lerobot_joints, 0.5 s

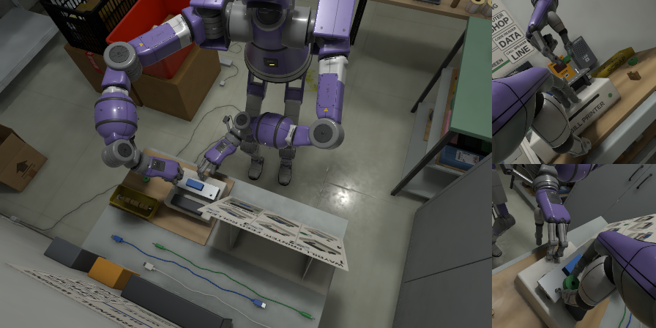R joints 117 49 -105 70 134 -74 -90, 530 -238 140, 0 0 -100, -19 98 0, 11, tips 15 29 124, 15 65 125, 7 45 63, -10 43 56. L joints 89 12 -110 108 -15 -71 97, 446 -153 52, 45 -26 -85, -73 44 -52, 60, tips 15 -10 124, 24 -84 125, 6 -85 125, -10 -40 66. Torso joints 432. Base. Camera 887 151 1086, -43 -15 -89, -22 97 -6
{"right_j1.pos": 117.5, "right_j2.pos": 48.9, "right_j3.pos": -104.9, "right_j4.pos": 70.3, "right_j5.pos": 133.6, "right_j6.pos": -74.1, "right_j7.pos": -90.0, "right_grip.pos": 11, "right_thumb_x.pos": 15.0, "right_thumb_y.pos": 28.9, "right_thumb_z.pos": 123.8, "right_index_x.pos": 15.5, "right_index_y.pos": 65.0, "right_index_z.pos": 125.1, "right_middle_x.pos": 6.5, "right_middle_y.pos": 44.6, "right_middle_z.pos": 62.6, "right_ring_x.pos": -10.4, "right_ring_y.pos": 43.2, "right_ring_z.pos": 55.8, "left_j1.pos": 88.9, "left_j2.pos": 12.0, "left_j3.pos": -109.5, "left_j4.pos": 108.1, "left_j5.pos": -15.4, "left_j6.pos": -70.7, "left_j7.pos": 96.9, "left_grip.pos": 63, "left_thumb_x.pos": 14.9, "left_thumb_y.pos": -9.6, "left_thumb_z.pos": 124.0, "left_index_x.pos": 24.2, "left_index_y.pos": -84.4, "left_index_z.pos": 125.0, "left_middle_x.pos": 6.2, "left_middle_y.pos": -84.7, "left_middle_z.pos": 125.2, "left_ring_x.pos": -9.8, "left_ring_y.pos": -40.2, "left_ring_z.pos": 65.8, "t1.pos": 431.7, "forward.pos": 0.0, "left.pos": 0.0, "turn_left.pos": 0.0}

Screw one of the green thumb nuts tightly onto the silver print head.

{"right_j1.pos": 116.1, "right_j2.pos": 30.9, "right_j3.pos": -103.8, "right_j4.pos": 57.7, "right_j5.pos": 134.4, "right_j6.pos": -84.7, "right_j7.pos": -102.3, "right_grip.pos": 0, "right_thumb_x.pos": 15.9, "right_thumb_y.pos": 39.3, "right_thumb_z.pos": 120.9, "right_index_x.pos": 17.0, "right_index_y.pos": 54.5, "right_index_z.pos": 122.1, "right_middle_x.pos": 6.5, "right_middle_y.pos": 44.6, "right_middle_z.pos": 62.5, "right_ring_x.pos": -10.4, "right_ring_y.pos": 43.3, "right_ring_z.pos": 55.7, "left_j1.pos": 89.0, "left_j2.pos": 11.9, "left_j3.pos": -109.4, "left_j4.pos": 107.7, "left_j5.pos": -13.7, "left_j6.pos": -70.3, "left_j7.pos": 96.5, "left_grip.pos": 47, "left_thumb_x.pos": 15.0, "left_thumb_y.pos": -9.7, "left_thumb_z.pos": 124.0, "left_index_x.pos": 23.7, "left_index_y.pos": -84.5, "left_index_z.pos": 125.0, "left_middle_x.pos": 6.2, "left_middle_y.pos": -73.7, "left_middle_z.pos": 124.4, "left_ring_x.pos": -9.8, "left_ring_y.pos": -40.3, "left_ring_z.pos": 65.7, "t1.pos": 429.8, "forward.pos": 0.0, "left.pos": 0.1, "turn_left.pos": 0.0}
